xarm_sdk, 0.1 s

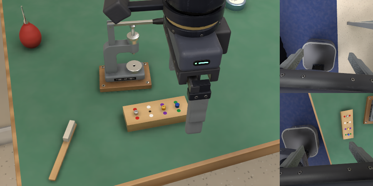R 298 -399 167, 0 0 -100, 0 -100 0, 110. L 440 -70 135, 0 0 -100, 0 -100 0, 110. Camera 398 -51 555, -7 -67 -74, -99 12 -2
right.set_servo_cartesian([297.9, -399.3, 166.7, -179.9, 0.1, 0.0])
right.set_gripper_position(850)
left.set_servo_cartesian([440.2, -70.3, 135.2, -180.0, 0.0, 0.0])
left.set_gripper_position(850)

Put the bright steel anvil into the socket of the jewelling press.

right.set_servo_cartesian([298.1, -399.7, 166.8, -179.9, 0.1, 0.0])
right.set_gripper_position(541)
left.set_servo_cartesian([440.3, -70.6, 135.4, -180.0, 0.0, 0.0])
